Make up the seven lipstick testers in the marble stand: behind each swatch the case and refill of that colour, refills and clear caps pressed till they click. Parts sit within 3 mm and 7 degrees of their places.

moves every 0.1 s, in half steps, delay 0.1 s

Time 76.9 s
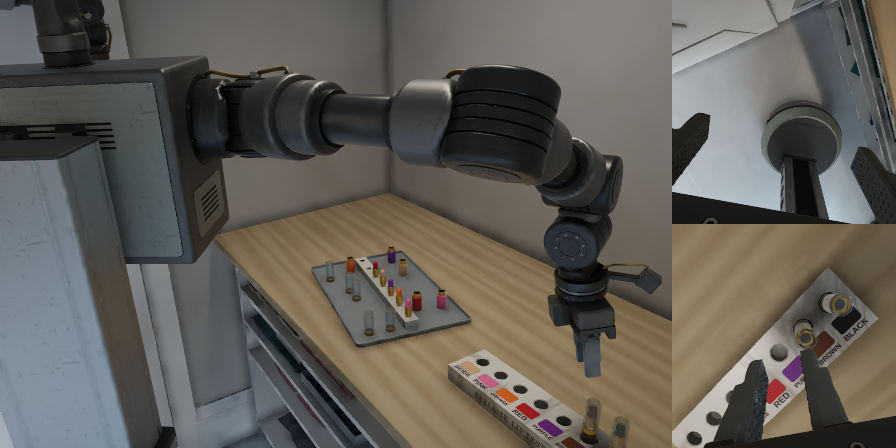C522 R589631423518598499495500400027e542531386 L357563590500600500599500489110e322483539

R478508622500462500500
R472514619500462500500
R467514616500464500500
R463514615500464500500
R461516615500464500500e545520579
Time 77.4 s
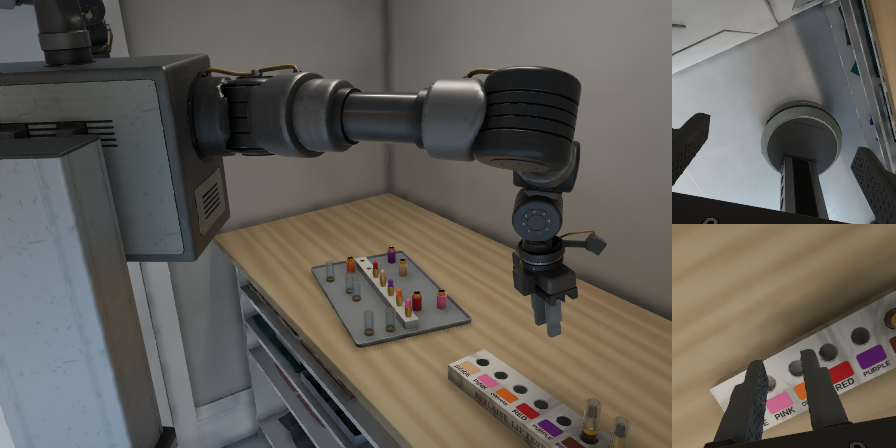C522 R583633451517598504525500403027e552533399 L357563590500600500599500489110e322483539

R459518615500462500500e542522583
R453520611500462502500e539522586
R450520609500462502500e536516592
R445518604502464500500e531514589
R439520603502462500500
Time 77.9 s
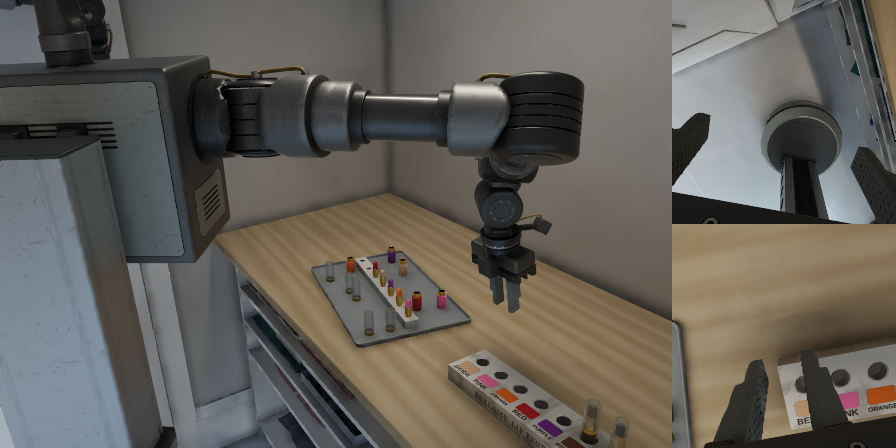C522 R573637478515599509553500415027e562537419 L358563590500600500599500489110e322483539

R433520600500462500500
R431520601500462500500
R428520597500464500500
R424520592500464500500
R419520589500462500500e500516612
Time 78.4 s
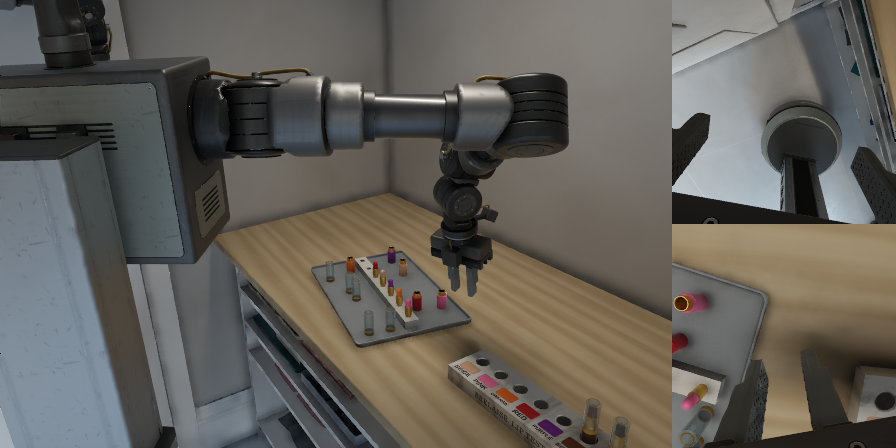C522 R558642501511598513576500435027e567541443 L357563590500600500599500489110e322483539

R417520587500462500500
R415518586502462500500
R412518584502464500500
R417516576500464500500
R424514570500464500500
